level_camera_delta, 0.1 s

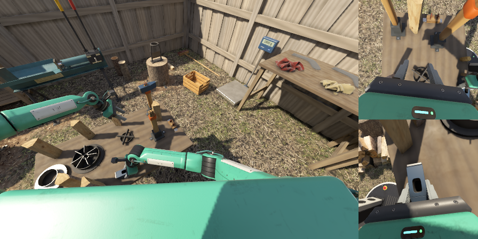R -316 765 175, -50 83 -23, -41 1 91, 38. L -351 591 473, 46 87 19, 39 0 -92, 52. Base. Camera 785, 0 80 60, 100 0 0

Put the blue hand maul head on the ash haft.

R499478500500500501462 L501499500500500500500 B500500500
